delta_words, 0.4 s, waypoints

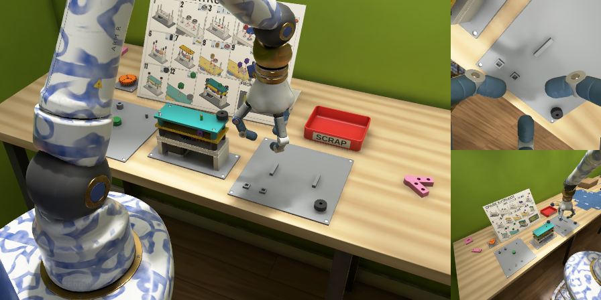R 79 586 778, 0 100 1, 98 0 -18, 43, tips 0 -30 132, 25 15 133, -26 15 132. Base. Camera 694, -1 62 79, 100 1 0

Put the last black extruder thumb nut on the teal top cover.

R right 82 down 55 near 71 ccw 27 tipright 1 open 1t500500500i500500500m500500500 B500500500
